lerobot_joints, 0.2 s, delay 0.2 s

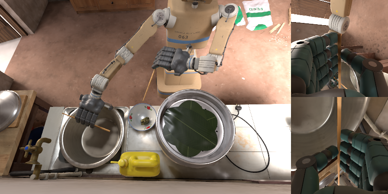R joints 63 55 55 22 -73 -5, 789 -683 269, 59 -45 -66, 75 2 66, 1, tips 0 -16 180, 43 11 183, 14 11 183, -14 11 183, -43 11 183. L joints 83 -5 73 82 -101 -29, 491 -245 427, -41 -82 -40, 0 43 -90, 2, tips 0 15 180, 43 -13 183, 14 -13 183, -14 -13 183, -43 -13 183. Torso joints 262. Camera 1050 -267 1137, -43 -7 -90, -1 100 -7
{"right_j1.pos": 62.5, "right_j2.pos": 55.0, "right_j3.pos": 54.9, "right_j4.pos": 21.5, "right_j5.pos": -73.0, "right_j6.pos": -4.9, "right_grip.pos": 1, "right_thumb_x.pos": 0.0, "right_thumb_y.pos": -16.0, "right_thumb_z.pos": 180.1, "right_index_x.pos": 42.7, "right_index_y.pos": 10.9, "right_index_z.pos": 183.2, "right_middle_x.pos": 14.2, "right_middle_y.pos": 10.9, "right_middle_z.pos": 183.2, "right_ring_x.pos": -14.2, "right_ring_y.pos": 10.9, "right_ring_z.pos": 183.2, "right_little_x.pos": -42.7, "right_little_y.pos": 10.9, "right_little_z.pos": 183.2, "left_j1.pos": 83.4, "left_j2.pos": -5.4, "left_j3.pos": 73.0, "left_j4.pos": 82.3, "left_j5.pos": -101.4, "left_j6.pos": -28.8, "left_grip.pos": 1, "left_thumb_x.pos": 0.0, "left_thumb_y.pos": 15.0, "left_thumb_z.pos": 179.7, "left_index_x.pos": 42.7, "left_index_y.pos": -12.6, "left_index_z.pos": 182.6, "left_middle_x.pos": 14.2, "left_middle_y.pos": -12.6, "left_middle_z.pos": 182.6, "left_ring_x.pos": -14.2, "left_ring_y.pos": -12.6, "left_ring_z.pos": 182.6, "left_little_x.pos": -42.7, "left_little_y.pos": -12.6, "left_little_z.pos": 182.6, "t1.pos": 261.5}

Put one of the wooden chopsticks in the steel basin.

{"right_j1.pos": 62.7, "right_j2.pos": 57.6, "right_j3.pos": 58.8, "right_j4.pos": 23.7, "right_j5.pos": -75.1, "right_j6.pos": -3.6, "right_grip.pos": 0, "right_thumb_x.pos": 0.0, "right_thumb_y.pos": -0.1, "right_thumb_z.pos": 173.1, "right_index_x.pos": 42.7, "right_index_y.pos": 2.2, "right_index_z.pos": 179.3, "right_middle_x.pos": 14.2, "right_middle_y.pos": 2.2, "right_middle_z.pos": 179.3, "right_ring_x.pos": -14.2, "right_ring_y.pos": 2.2, "right_ring_z.pos": 179.3, "right_little_x.pos": -42.7, "right_little_y.pos": 2.2, "right_little_z.pos": 179.3, "left_j1.pos": 85.5, "left_j2.pos": -5.2, "left_j3.pos": 75.7, "left_j4.pos": 82.4, "left_j5.pos": -101.7, "left_j6.pos": -26.4, "left_grip.pos": 0, "left_thumb_x.pos": 0.0, "left_thumb_y.pos": -1.9, "left_thumb_z.pos": 171.9, "left_index_x.pos": 42.7, "left_index_y.pos": -14.8, "left_index_z.pos": 184.7, "left_middle_x.pos": 14.2, "left_middle_y.pos": 0.3, "left_middle_z.pos": 176.6, "left_ring_x.pos": -14.2, "left_ring_y.pos": 0.3, "left_ring_z.pos": 176.6, "left_little_x.pos": -42.7, "left_little_y.pos": 0.3, "left_little_z.pos": 176.6, "t1.pos": 218.6}
